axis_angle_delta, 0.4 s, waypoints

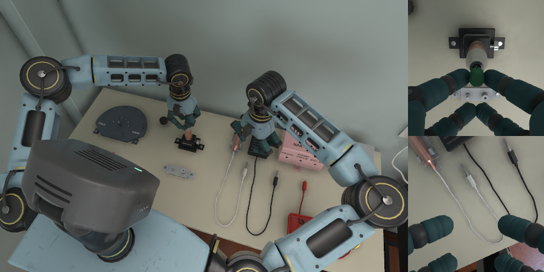R 439 -182 216, 0 0 -100, -50 -87 0, 33, tips 19 -24 110, 19 24 109, -19 23 109, -19 -24 109. L 488 51 166, 0 0 -100, 0 -100 0, 10, tips 18 13 130, 19 -13 131, -19 -7 130, -19 7 130. Base. Camera -12 -194 901, 53 19 -83, 31 -95 -2

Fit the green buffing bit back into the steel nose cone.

right position: 0.0 0.0 0.0; gripper: 3.2; thumb: 0.0 0.0 0.0; index: 0.0 0.0 0.0; middle: 0.0 0.0 0.0; ring: 0.0 0.0 0.0
left position: 0.0 0.0 0.0; rotation: -0.42 -0.84 0.35 0.1; gripper: 4.2; thumb: 0.0 1.6 0.1; index: 0.0 -1.6 0.0; middle: 0.0 -2.0 0.1; ring: 0.0 2.0 0.1
base: 0.0 0.0 0.0
